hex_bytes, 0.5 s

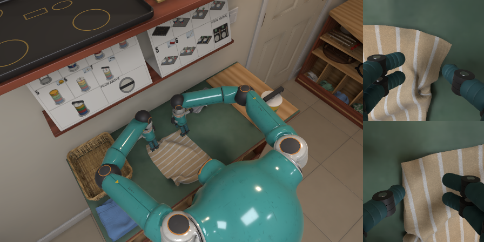R -37 1078 674, 1 100 0, 58 -1 -81, 40, tips 0 -29 146, 12 28 147, -12 28 146. L -191 1079 589, 0 100 0, -59 0 81, 40, tips 0 29 146, 12 -28 147, -12 -28 147. Base. Camera 1148, -2 83 56, 100 3 0

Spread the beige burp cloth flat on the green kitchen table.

7D274989A800800800AF78008008008008008008008008007D48C988C800800800AFD800800800800800800800800800800800800
